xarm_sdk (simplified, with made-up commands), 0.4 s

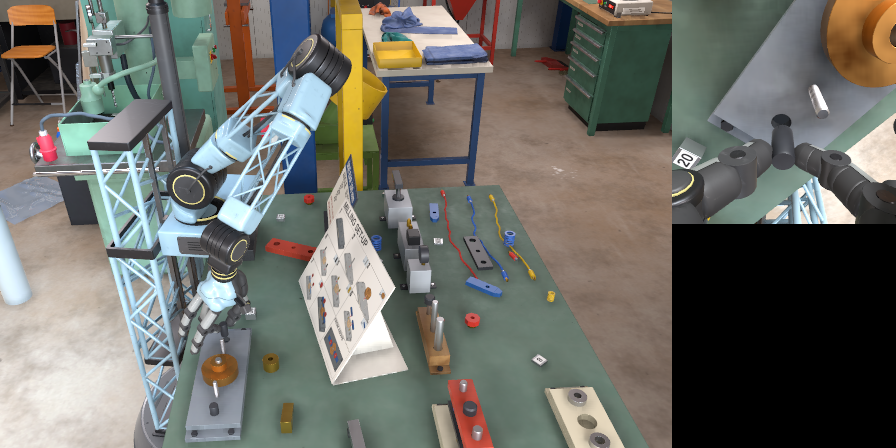R 200 -322 85, -18 12 -98, -69 -73 3, 14, tips 0 -20 176, 30 94 177, 0 17 178, -30 95 176. Base. Camera 661 -1439 1103, -13 84 -53, 99 13 -2
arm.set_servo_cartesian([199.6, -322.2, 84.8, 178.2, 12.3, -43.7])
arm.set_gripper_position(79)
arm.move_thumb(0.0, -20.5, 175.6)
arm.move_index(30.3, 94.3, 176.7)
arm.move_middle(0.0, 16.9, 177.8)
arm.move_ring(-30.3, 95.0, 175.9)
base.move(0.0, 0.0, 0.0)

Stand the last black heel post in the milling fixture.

arm.set_servo_cartesian([201.0, -321.6, 63.1, 177.5, 12.4, -43.9])
arm.set_gripper_position(2)
arm.move_thumb(0.0, -8.5, 170.6)
arm.move_index(30.3, 94.3, 176.8)
arm.move_middle(0.0, 0.0, 171.2)
arm.move_ring(-30.3, 94.8, 176.0)
